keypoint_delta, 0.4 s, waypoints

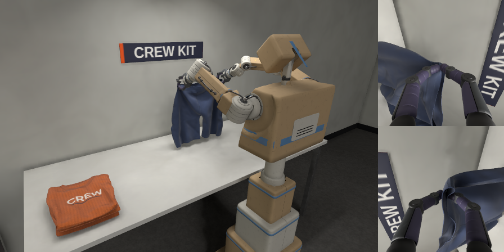R 210 342 1765, -49 43 76, 24 90 -36, 0, tips 0 0 144, 0 16 144. L -65 341 1585, -50 43 76, -24 -90 36, 0, tips 0 6 146, 0 -9 145. Base. Camera 1633, 0 37 93, 100 -1 0

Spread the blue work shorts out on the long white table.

R518553476505523490507521487t500524484i500465480 L517554474504521492506519489t500472482i500537476 B500500500
